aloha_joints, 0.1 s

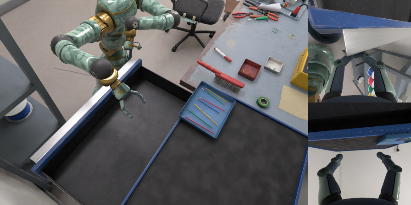R joints -13 114 34 72 -69 49 88, 516 -457 237, 82 -3 -57, 4 100 0, 59, tips 0 -36 97, 0 35 97. L joints 101 -7 -73 110 -111 80 23, 280 -213 102, 21 -56 -80, -13 -83 55, 0, tips 0 3 97, 0 -5 97. Torso joints 215. Camera 726 -749 848, -24 48 -84, 84 54 7
[1.764, -0.114, -1.277, 1.928, -1.931, 1.395, 0.398, 0.00, 0.000, 0.003, 0.097, 0.000, -0.005, 0.097, -0.227, 1.995, 0.593, 1.254, -1.203, 0.856, 1.530, 0.71, 0.000, -0.036, 0.097, 0.000, 0.035, 0.097, 0.215]

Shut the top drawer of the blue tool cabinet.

[1.789, -0.082, -1.315, 1.807, -1.985, 1.354, 0.238, 0.00, 0.000, -0.024, 0.072, 0.000, 0.028, 0.059, -0.226, 1.995, 0.594, 1.253, -1.202, 0.856, 1.529, 0.72, 0.000, -0.036, 0.097, 0.000, 0.035, 0.097, 0.215]
